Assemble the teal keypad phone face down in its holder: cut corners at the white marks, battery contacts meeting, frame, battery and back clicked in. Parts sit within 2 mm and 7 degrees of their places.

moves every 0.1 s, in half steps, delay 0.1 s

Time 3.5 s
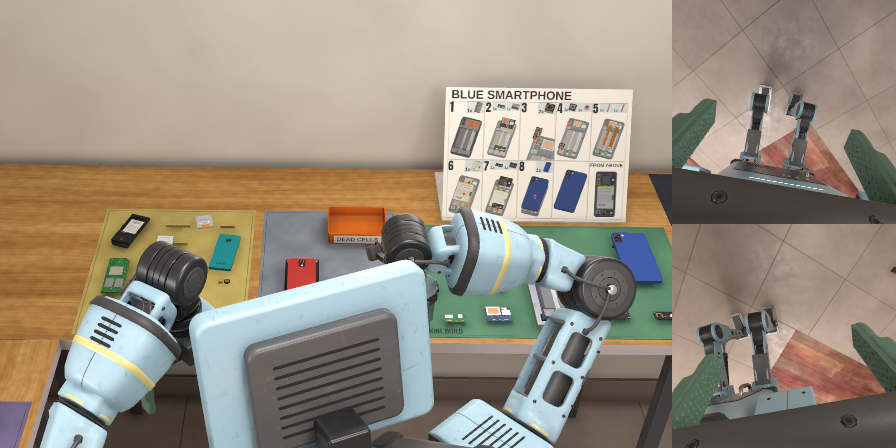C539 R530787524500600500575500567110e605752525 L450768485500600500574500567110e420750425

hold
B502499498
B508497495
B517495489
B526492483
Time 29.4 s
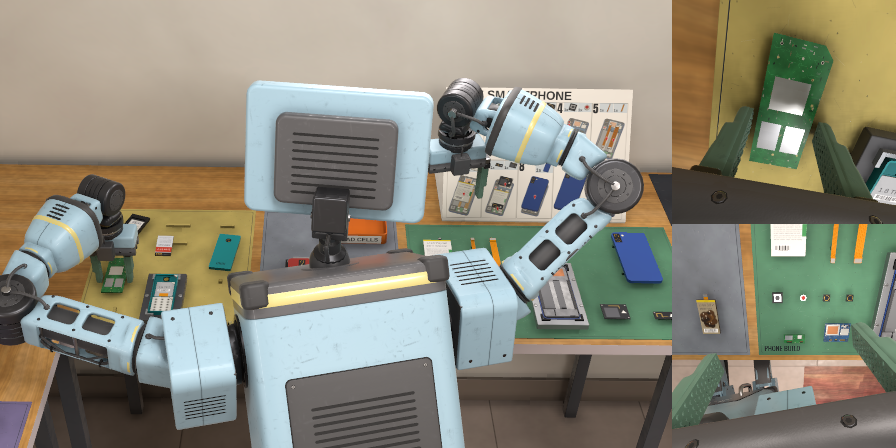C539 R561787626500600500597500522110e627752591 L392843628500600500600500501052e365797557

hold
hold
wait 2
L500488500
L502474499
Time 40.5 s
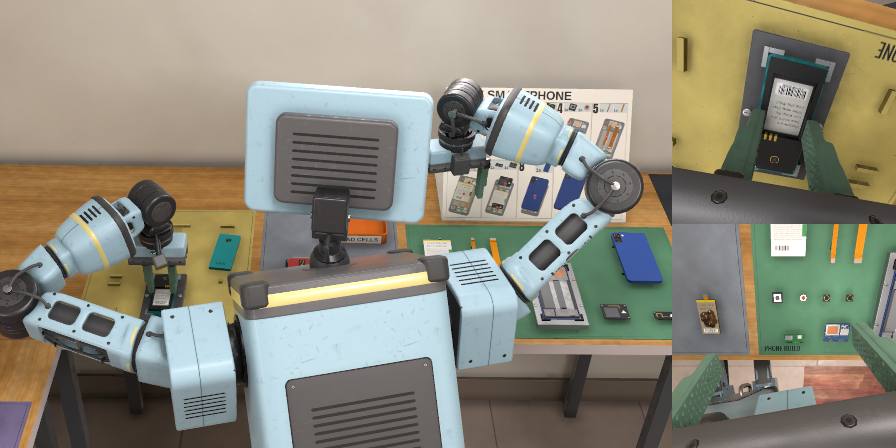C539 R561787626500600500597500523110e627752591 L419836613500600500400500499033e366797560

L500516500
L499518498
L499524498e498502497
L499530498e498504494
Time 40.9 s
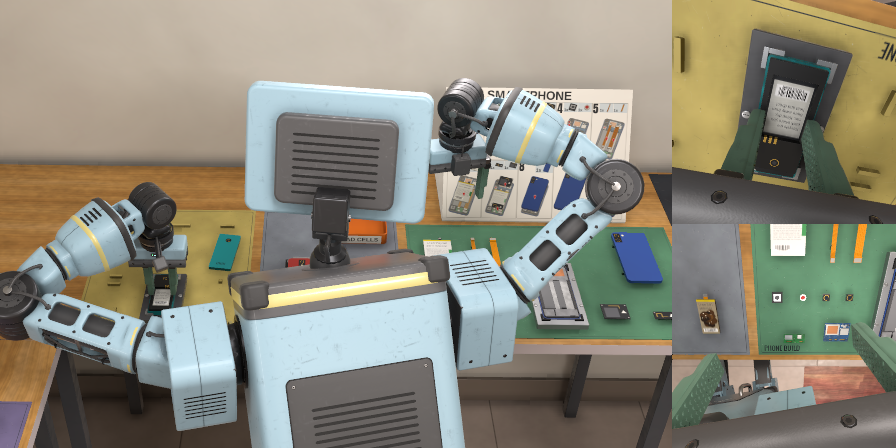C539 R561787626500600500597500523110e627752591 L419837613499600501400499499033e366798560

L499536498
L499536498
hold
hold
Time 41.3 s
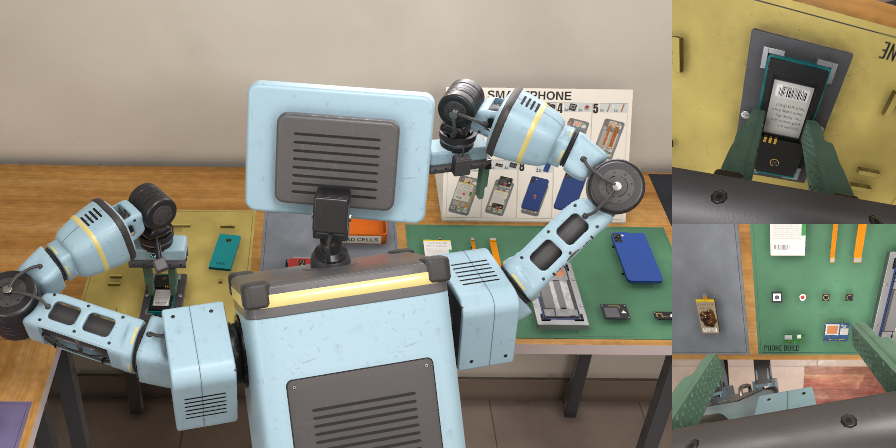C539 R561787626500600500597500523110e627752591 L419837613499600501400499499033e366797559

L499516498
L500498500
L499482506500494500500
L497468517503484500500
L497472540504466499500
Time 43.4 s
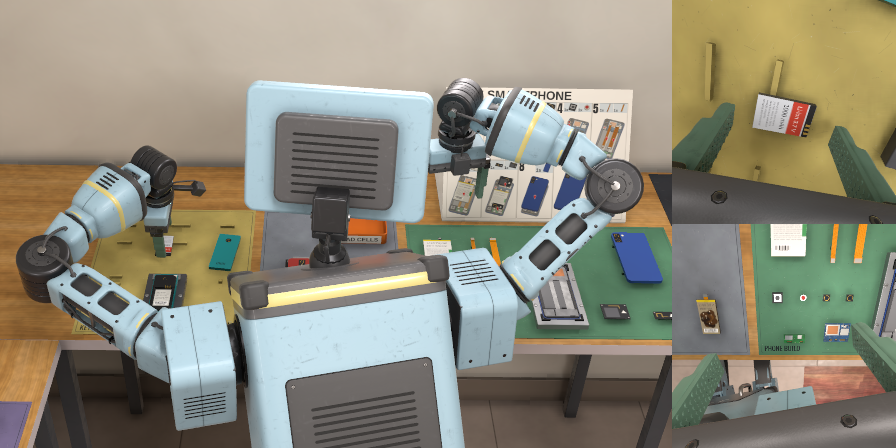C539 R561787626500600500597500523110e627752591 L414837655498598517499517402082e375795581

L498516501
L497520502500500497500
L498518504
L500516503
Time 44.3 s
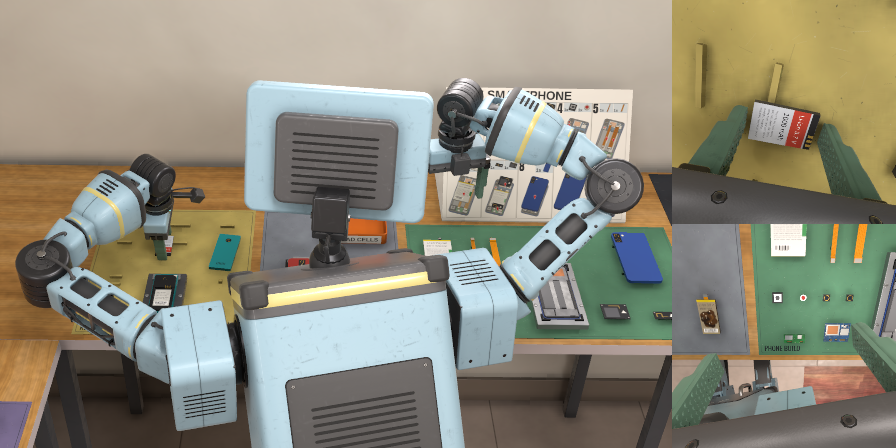C539 R561787626500600500597500523110e627752591 L414842656500598518499518402062e375797581

hold
L500502500500500500500
hold
hold
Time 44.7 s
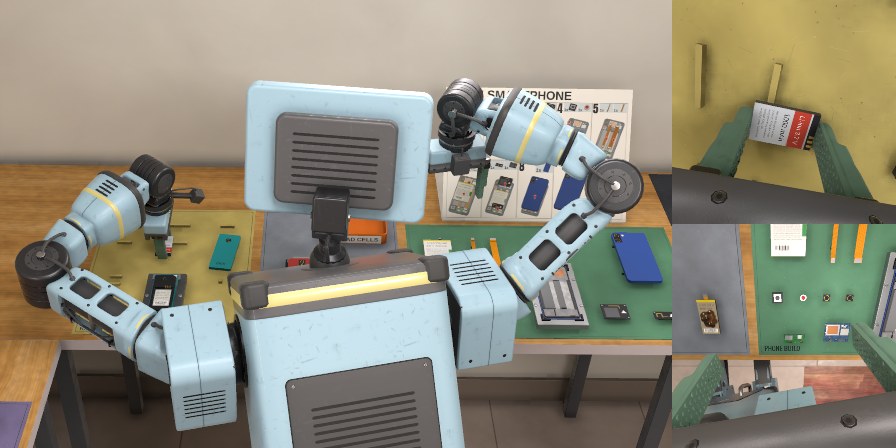C539 R561787626500600500597500522110e627752591 L414842656500598518499518402053e375797580

hold
L500488500500496500500
L500474500499488498500
L501464494498470494500
L502462486499452491500
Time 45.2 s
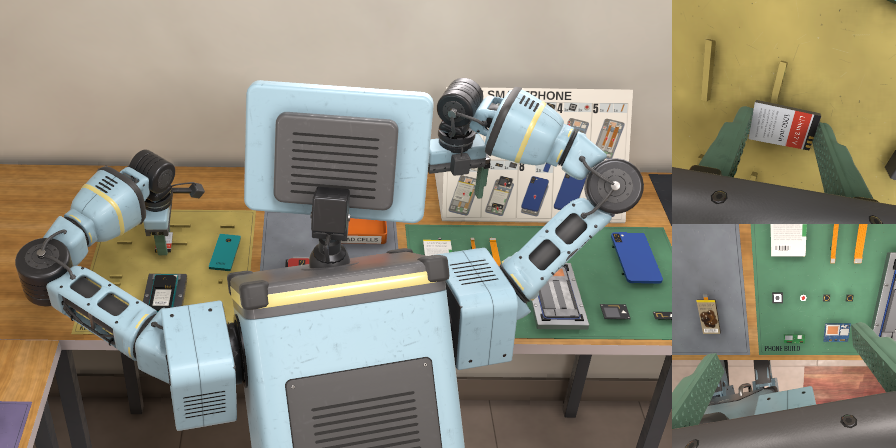C539 R561787626500600500597500522110e627752591 L414839656500598518506518402053e375796581

Re500500500 L502466472495436489500e495480486
L502472462493424487500e493482483
Re500498500 L504480458493416487500e489486478
L506488456495414489500e490492480
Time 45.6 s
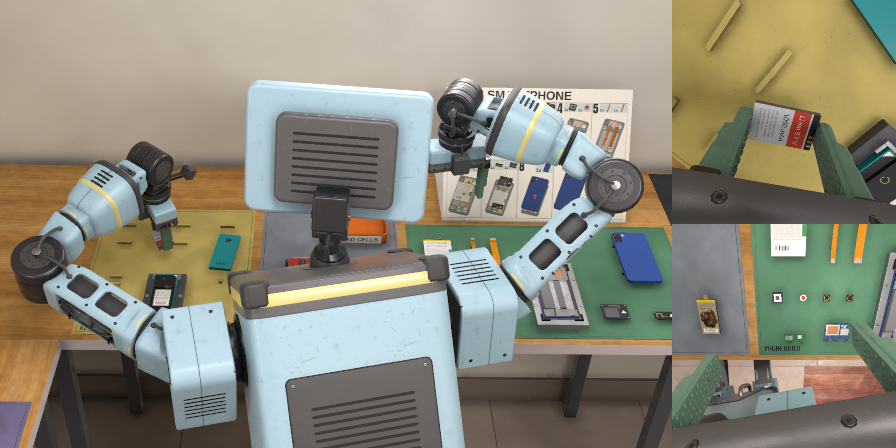C539 R561787626500600500597500523110e627752591 L415832649500599515554513417053e374793578

L504494455495414489500e490496480
L504496458495414489500e490496480
L504500458493414490500e492496481
L505500459493414490500e490498480
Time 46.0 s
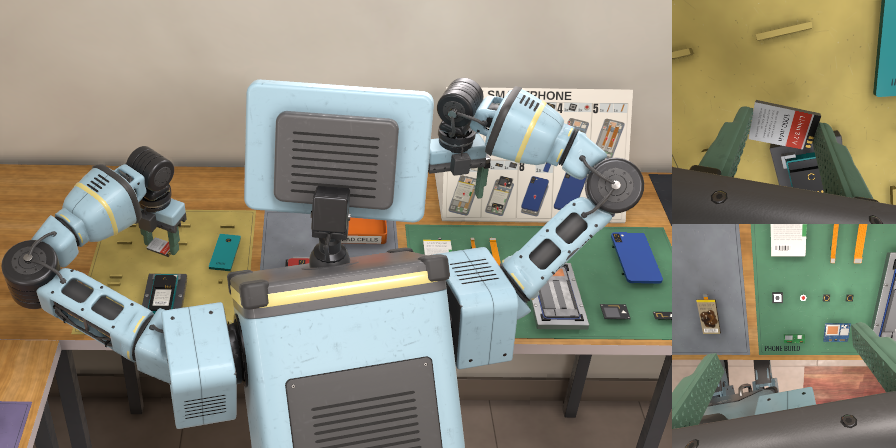C539 R561787626500600500597500523110e627752591 L416831640499599511594504466053e372792573

L503500460494414492500e491494477
L503500460494412492500
L504500458493412493500
L505498459494414495500
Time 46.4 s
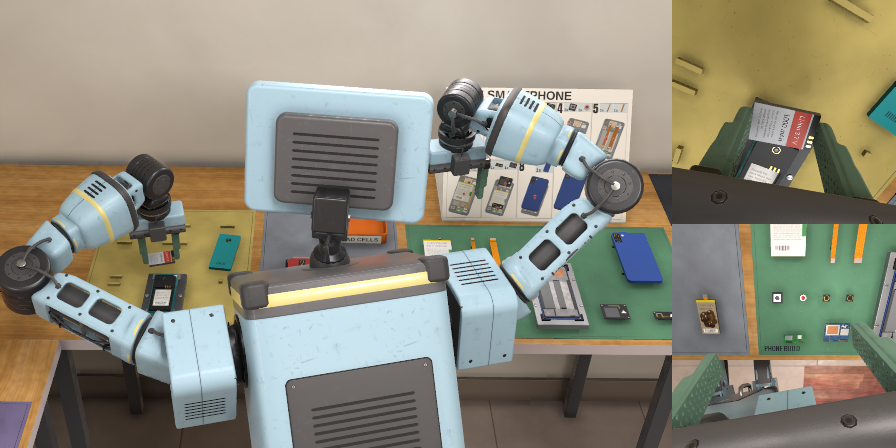C539 R561787626500600500597500522110e627752591 L417831631500600507595498530053e370791569

L504500458495412496500
L504500455495412496500e492496476
L505500452493414497500e491490470
L506502451493416497500
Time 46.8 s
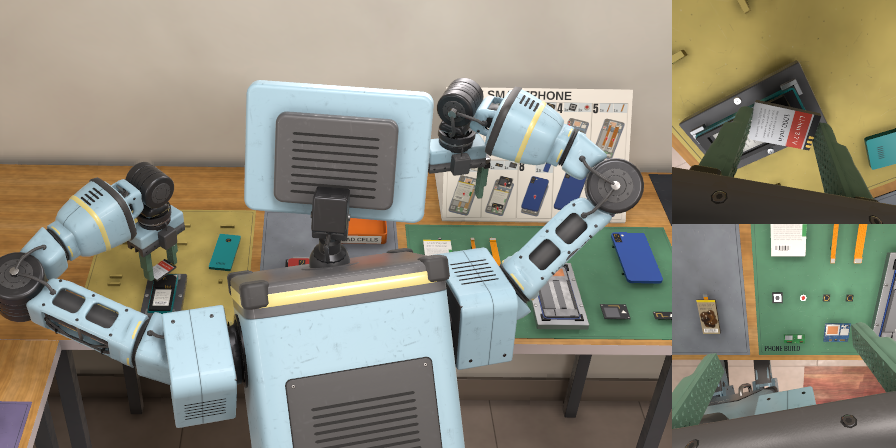C539 R561787626500600500597500523110e627752591 L418831621500600503558498582053e368791564

L505504452494426499500
L504506458496438501500
L503510466497454500500
L502514476497470500500
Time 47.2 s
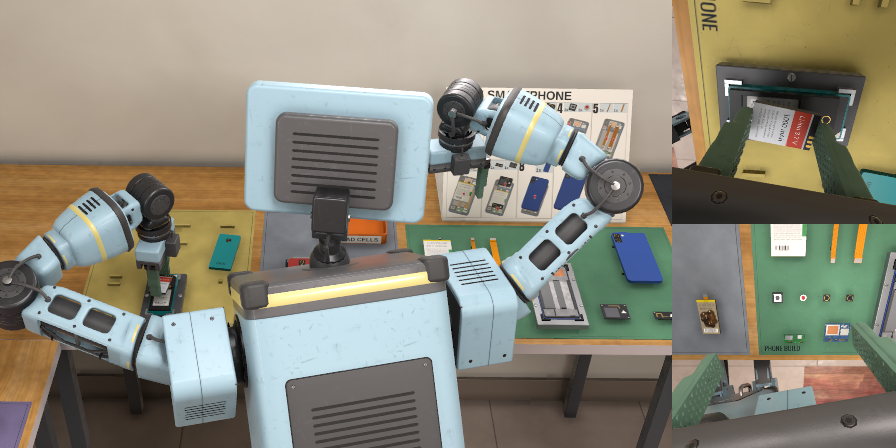C539 R561787626500600500597500522110e627752591 L419832613500600500514500599053e366790558

L502510489497486500500
hold
hold
L500500500500500500500
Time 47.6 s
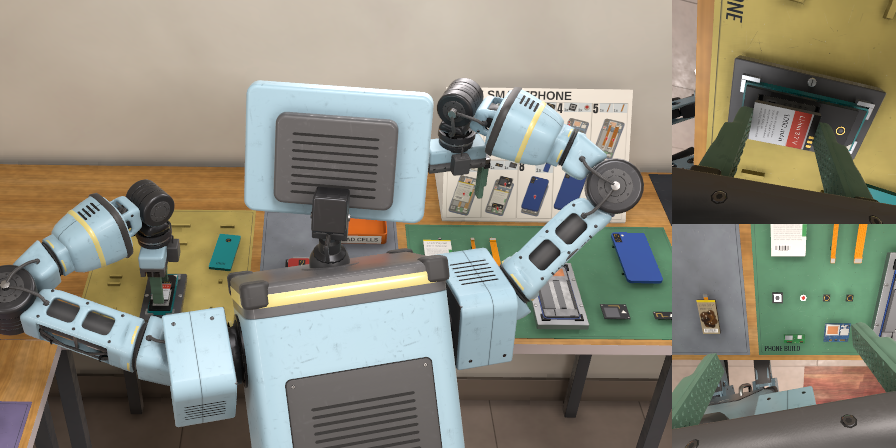C539 R561787626500600500597500522110e627752591 L419834609500600499500501600053e366791556

hold
L498506501
L500514503
L501516502
L500510500500500500505
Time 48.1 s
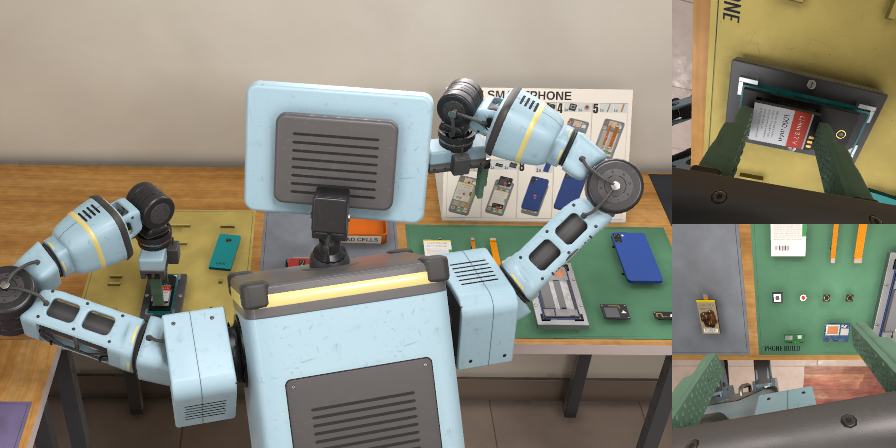C539 R561787626500600500597500522110e627752591 L419835610500600499500501600053e366792556

L500504500
L500502500
hold
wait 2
L500496500502500499500
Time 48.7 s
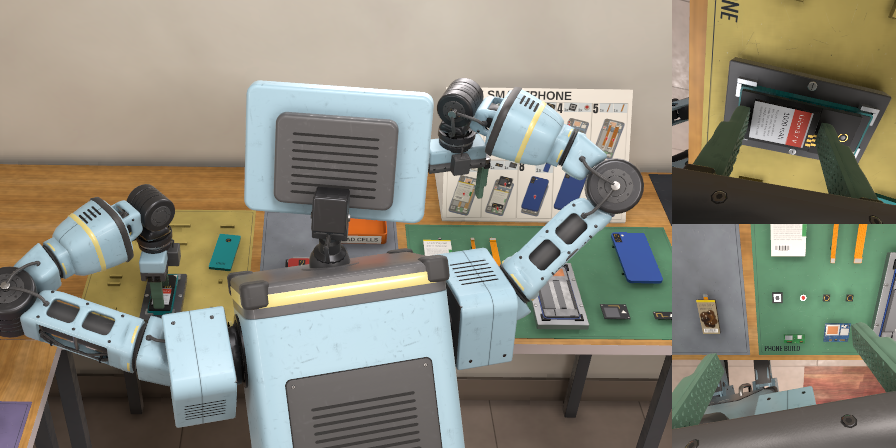C539 R561787626500600500597500522110e627752591 L419836610500600499500501600058e366792556

L500492500503500500462
L500494500503500500500
hold
hold
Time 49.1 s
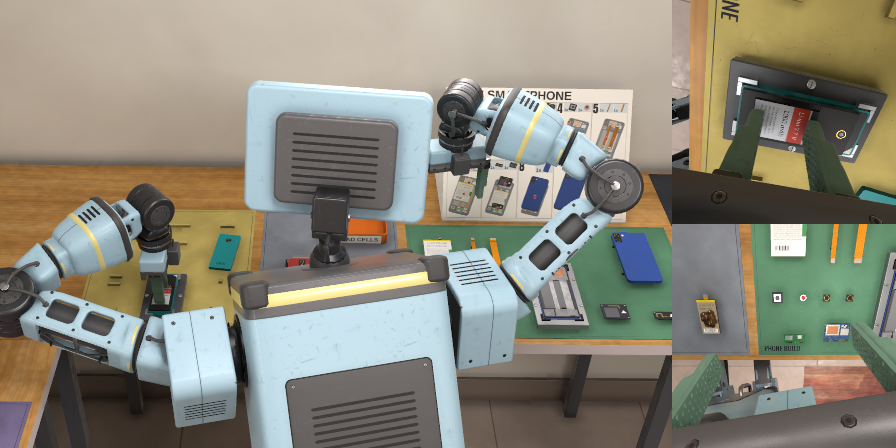C539 R561787626500600500597500523110e627752591 L419835610500600500500500600028e365792556

hold
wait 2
L500504500
L500506500
L500512500
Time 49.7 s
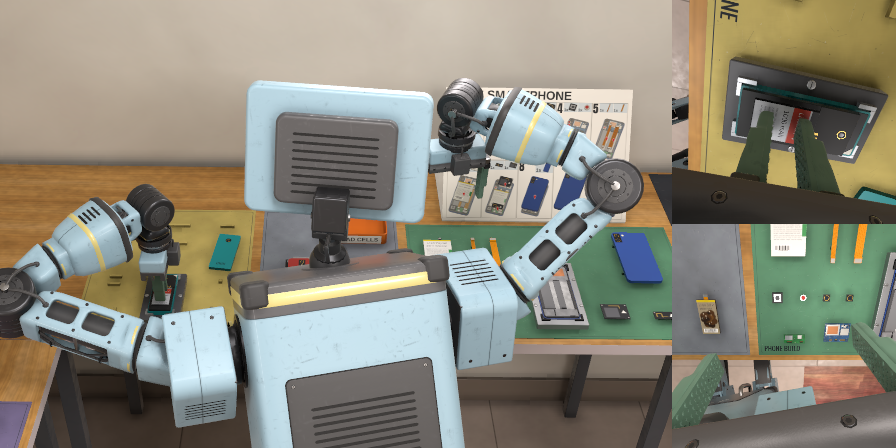C539 R561787626500600500597500522110e627752591 L419836610500600500500500600020e365792556

L500516500
L500520500
L500526500
L500530500
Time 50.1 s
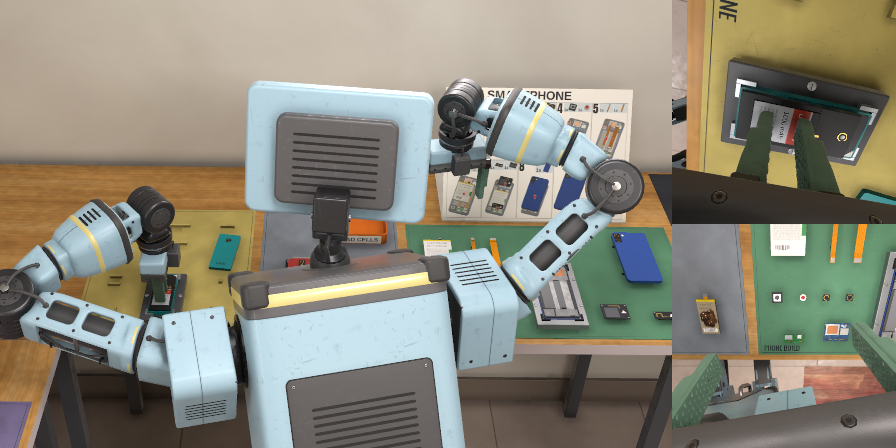C539 R561787626500600500597500523110e627752591 L419837610500600501500499600020e365793555

L500534500
L500536500
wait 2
L500516500e500496497
L500498500
L504484505500504500500
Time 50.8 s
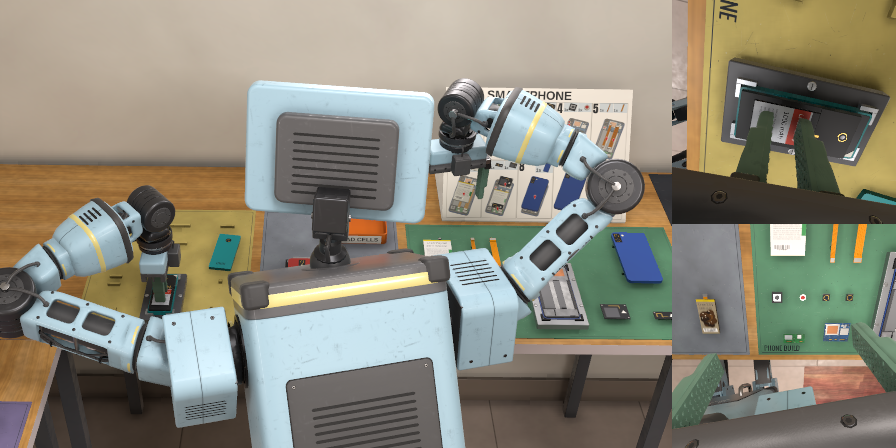C539 R561787626500600500597500522110e627752591 L419836610500600500500500600020e365792556

L511472515500512500500
L523474532500528500500
L533484553502546499540
L541494564502564499540
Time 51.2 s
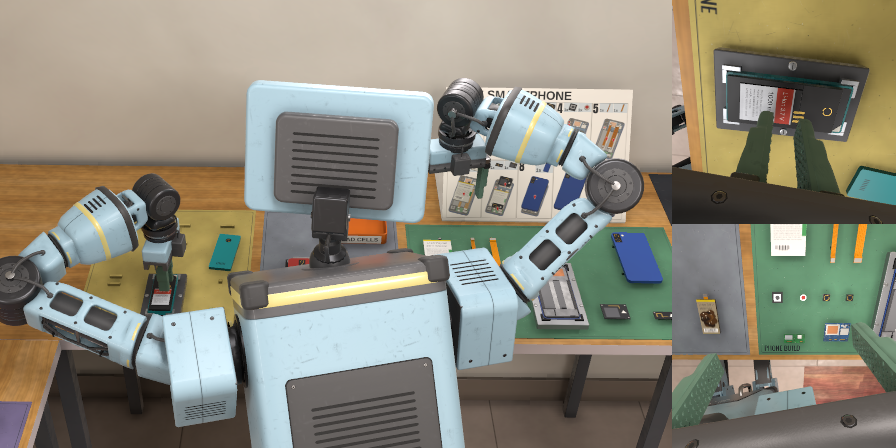C539 R561787626500600500597500522110e627752591 L422832615500600500515500599020e367789560

L545498569500576500540
L544498567500582500539e538492573
L543500566500584500500e541490567
L541500564502582499500e539498561
